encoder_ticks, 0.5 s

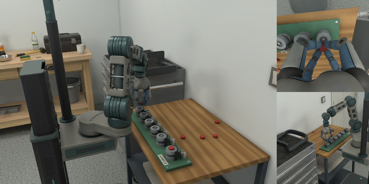R joints 48 -102 7 115 1 58 13, 367 144 106, 1 0 -100, 76 65 0, 18, tips 0 -18 156, 18 0 156, 0 19 156, -18 0 156. Torso joints 503. Base. Camera -38 -1086 714, 28 88 -39, 95 -31 -3
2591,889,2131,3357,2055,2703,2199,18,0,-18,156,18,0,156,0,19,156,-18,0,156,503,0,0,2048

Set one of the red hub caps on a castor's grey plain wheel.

2590,872,2153,3393,2048,2648,2221,3,0,-4,149,-5,0,142,0,-5,142,5,0,143,503,0,0,2048
